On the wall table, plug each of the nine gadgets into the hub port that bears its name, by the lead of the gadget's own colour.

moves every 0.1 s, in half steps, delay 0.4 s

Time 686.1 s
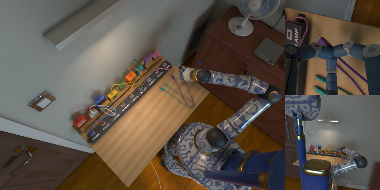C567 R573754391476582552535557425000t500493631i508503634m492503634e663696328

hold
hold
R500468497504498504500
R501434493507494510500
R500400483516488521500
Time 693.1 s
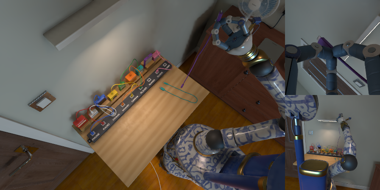C567 R564603352421448533452585520000t500493631i508503634m492503634e666681288

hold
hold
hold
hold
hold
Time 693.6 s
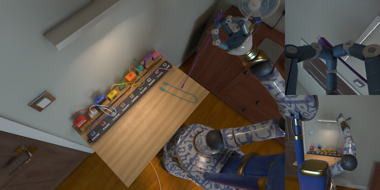C567 R564603352421448533452585520000t500493631i508503634m492503634e666681288

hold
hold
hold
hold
R503500503 B500502500
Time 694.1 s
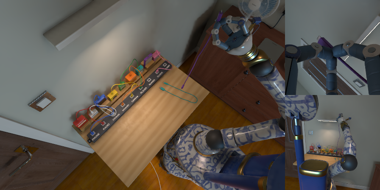C567 R564603352421448533452585520000t500493631i508503634m492503634e666681288

R504500507 B500504500
R507500510 B499507500
R510498515 B499509500
R514498517 B499511500
R513500521 B499513500
R516500524 B499514500
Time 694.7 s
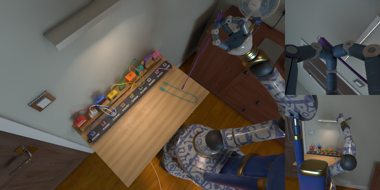C567 R565603353421448533452585520000t500493631i508503634m492503634e665680286

R517498522 B499515500
R520500525 B499516500
R519500524 B498516500
R519500524 B498515500
R519500524 B499514500
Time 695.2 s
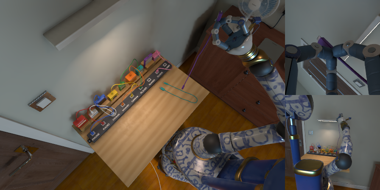C567 R565603353421448533452585520000t500493631i508503634m492503634e659679281

R516498521 B499514500
R512500520 B499512500
R512498514 B499510500
R509500514 B499508500
R504500510 B500506500
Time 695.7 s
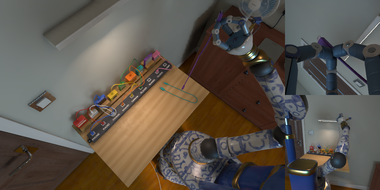C567 R565603352421448533452585520000t500493631i508503634m492503634e654679275

hold
hold
hold
hold
hold
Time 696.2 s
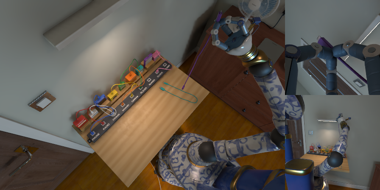C567 R564603352421448533452585520000t500493631i508503634m492503634e651679273

hold
hold
hold
hold
hold
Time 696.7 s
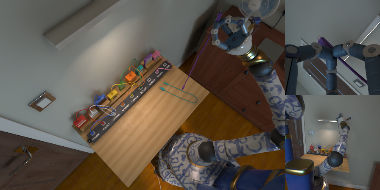C567 R564603352421448533452585520000t500493631i508503634m492503634e651679274

hold
Re506508511
Re516520527
Re519526535
R499500499e518524534
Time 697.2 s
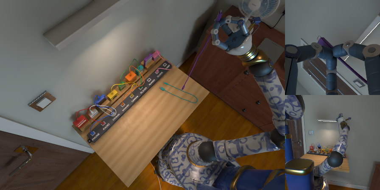C567 R564603352421448533452585520000t500493631i508503634m492503634e651679274

R485508481e517522519
R467520460
R446536437
R436550428
R452548443
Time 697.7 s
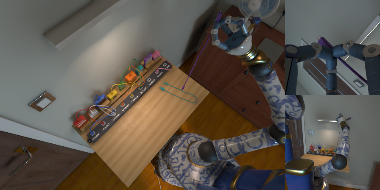C567 R563603351421448533452585520000t500493631i508503634m492503634e655684281

R474538472e512526525
R486528486e507506496
R487528485e507502484
R487528485e507504487
R488528486e507504490
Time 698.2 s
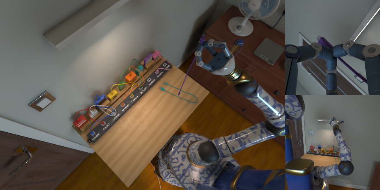C567 R551614338422448533452585520000t500493631i508503634m492503634e661695290

R487528488e505504491
R486548492497500492500e510506481
R483584498491500478500e515506464
R483606512487500465500
R481612526484500456500
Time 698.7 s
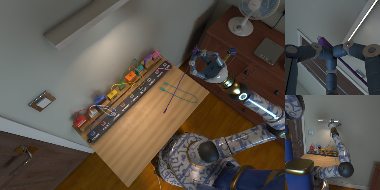C567 R548621334421448533452585520000t500493631i508503634m492503634e662696287

R478608540481500451500e486466451
R476604549478500448500
R474600556478500445500
R471600556478500445500
R474604553479500447500
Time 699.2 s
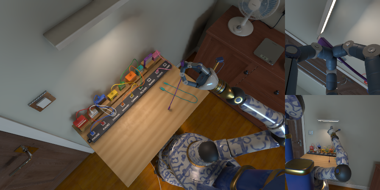C567 R543645337411473537476596511000t500493631i508503634m492503634e665695279

R478608546479500450500
R482602536482502455500
R485594527485502464500e449462512
R490580519490502473500
R495560511494500486500
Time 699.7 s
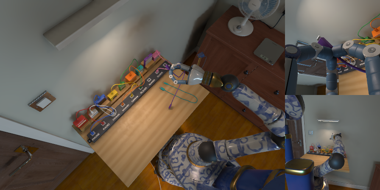C567 R537677352411528536527596490000t500493631i508503634m492503634e650678275

R496538504498500493500
hold
hold
hold
hold
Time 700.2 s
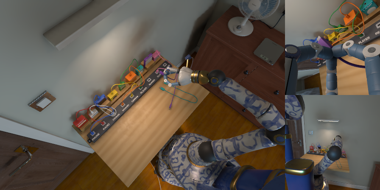C567 R535696356419548533545588482000t500493631i508503634m492503634e643673278

R500500500
hold
Re506506508
Re516516518
Re520522528
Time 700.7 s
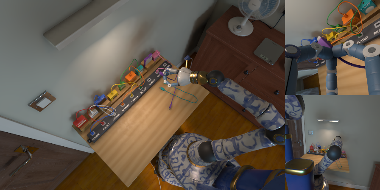C567 R534697356419549533545587482000t500493631i508503634m492503634e642673278

R500498500e519524529
R496490513508502489500
R489480531519502474500
R478484549536500451500
R473498563551496430500
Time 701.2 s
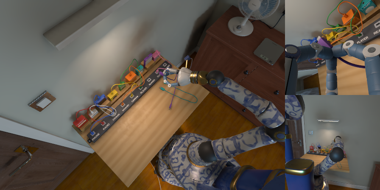C567 R534697356419549533545587482000t500493631i508503634m492503634e646677283

R473510566561490420500
R474516561562482418500
R479520560563472417500
R477522556562466418500
R481522554556460424500
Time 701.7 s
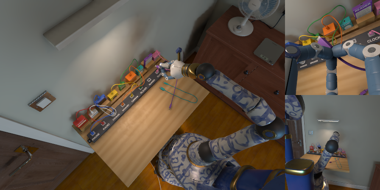C567 R530695369446566551581558510000t500493631i508503634m492503634e623663281

R484524548551456430500e431492492
R485524550549450431500e471500519
R484526551548442430500e504508548
R483530556545434433500e525516566
R484532557544428434500e538526578
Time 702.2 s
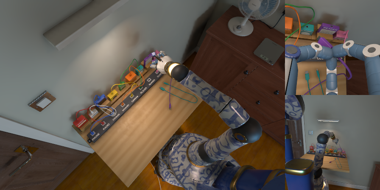C567 R526701384472562573584479549000t500493631i508503634m492503634e598658278

R483534558541424437500e556540598
R483538561538420440500e575564621
R482538563534422447500e576590634
R483538561529430456500e565610632
R484538551522446468500
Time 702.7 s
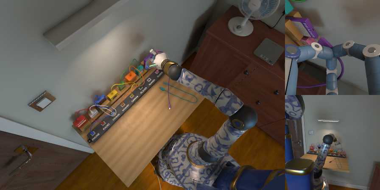C567 R522707399461551576517422560000t500493631i508503634m492503634e605663296

R485538539514468483500
R486526520507486493500
hold
R499502501500498500500
hold
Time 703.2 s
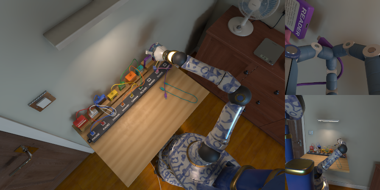C567 R517718412442553561460416536000t500493631i508503634m492503634e618686324

hold
R501498499
R503504497496498499500
R507516493486490495500
R507524493484488493500
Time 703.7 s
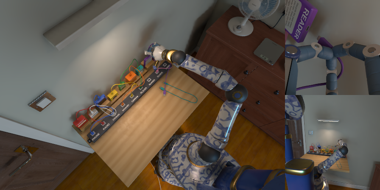C567 R516720414441554560458416534000t500493631i508503634m492503634e617688326

R504522496
R500516500
R499510507
R499506510
R497504509
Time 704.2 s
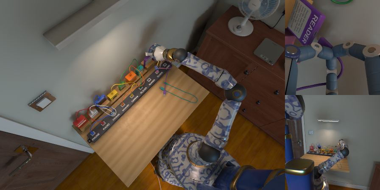C567 R517724412439560552454420538000t500493631i508503634m492503634e619693330

R496504504
R499506501
R501506499
R501508499
hold
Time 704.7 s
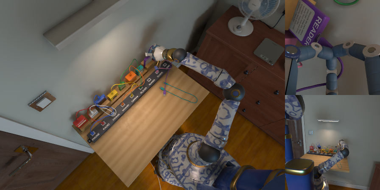C567 R516726414439560552454420538000t500493631i508503634m492503634e618694331

R500508500
hold
hold
hold
hold
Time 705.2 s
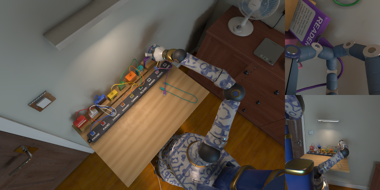C567 R516726413439560552454420538000t500494631i508503634m492503634e618694331

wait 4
R500498500
R500490500
R499490499t500518485i472486469m528485469
R498496496
R497504497
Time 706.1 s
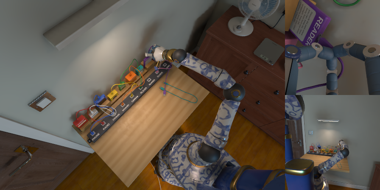C567 R516726413439560552454420538000t500494631i508503634m492503634e618694330

R499510499
R499512499
R500512500
hold
hold
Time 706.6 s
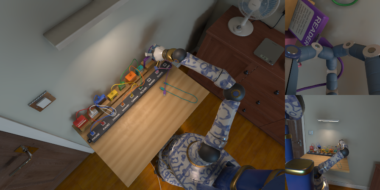C567 R516725413439560552454420538000t500494631i508503634m492503634e618693330

hold
R500512503
R500518503e503514508
Re503514508
hold
Ri472484468m529484468
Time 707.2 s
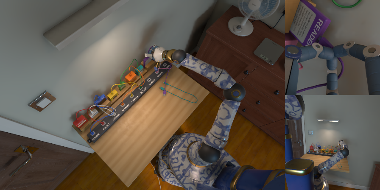C567 R516726413439560552454420538000t500494631i508504634m492504634e618693330

hold
R497514503
R497518503
R497524503
R497522503
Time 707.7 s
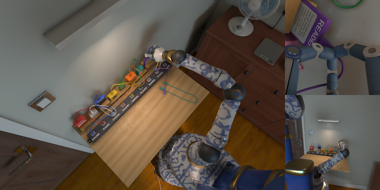C567 R516727413439559552454420537000t500495631i508504634m492504634e619695331

hold
hold
hold
hold
hold
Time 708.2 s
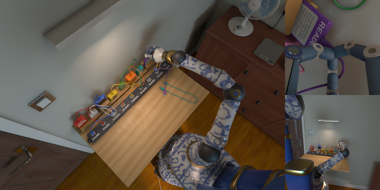C567 R516728413439559552454419537000t500495631i508505635m492505635e619695331

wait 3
R500504500
R501494499
R500492500
Rt500517484i471484468
hold
hold
Rt500518483i471485467m529484467
hold
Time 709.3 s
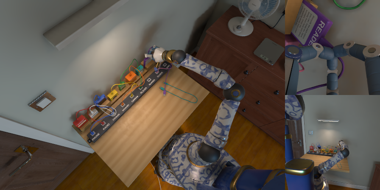C567 R516727413439560552454420538000t500494632i508503635m492504635e618694331

hold
hold
hold
Ri472485469m528484469
Rt500518483
Ri471485468m528484468
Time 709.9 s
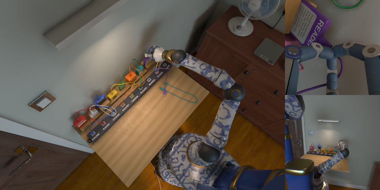C567 R516727413439560552454420538000t500494632i508503635m493503635e618694331

R500504500t500513487i476488474m524487474
Rt500498495i493497489m507497489
R500506500t500482500i511508497m488508497
Rt500480502i517511499m483511499
R512496487t500481504i519513501m480513501
R529484470i511507501m486508501
R546488450477504498500m491505500
R554500435449508495500t500499499m499501500
R552514431428512492500i499499500m502499500
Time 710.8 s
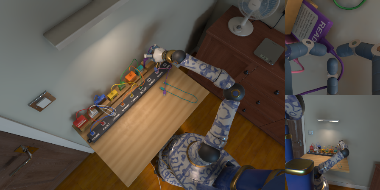C567 R517727412439560552453420538032t500475633i521512632m480512632e619694330

R548524433418518488500e483508514
R538530437416522481500e460508525
R534536441417524473500e443510531
R531540444419526466500e430514535
R530544448423528459500e423522537
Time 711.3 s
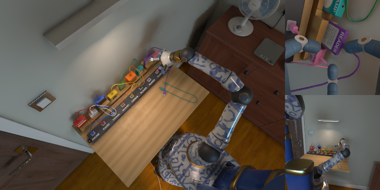C567 R530729395446580526456447573041t500472633i524514632m474515632e624692327

R527550449428528453500e422532538
R527558449432528449500
R525562454442526450500
R519564460452520454500
R514558471467514465500
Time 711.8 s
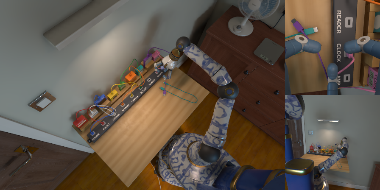C567 R538738381470593479471512595040t500472632i524514632m475515632e611694333

R508548483480508478500
R505528491491502489500
hold
hold
hold
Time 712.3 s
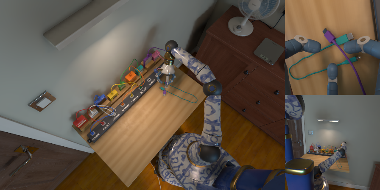C567 R544754370496582444503557582040t500472632i524514632m475515632e597706341

R484500473510504513500e545478488
R471498447520506522500e580454469
R469496431525508526500
R468500436522508526500
R481514459513506518500
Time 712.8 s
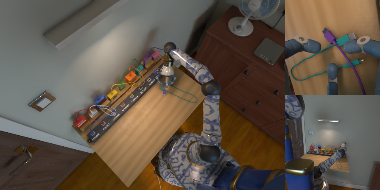C567 R544756369497582443504557582040t500472632i524514632m475515632e596706342

R493526482
R494522480
R492508465e514494494
R491500455
R491500455
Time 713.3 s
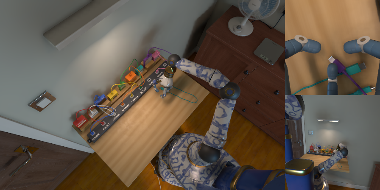C567 R537758356478588458499542591040t500472632i524514632m475515632e613695333

R491500455
R491494458
R494480477
R503468506497500497500
R527484553480498481500e458532535
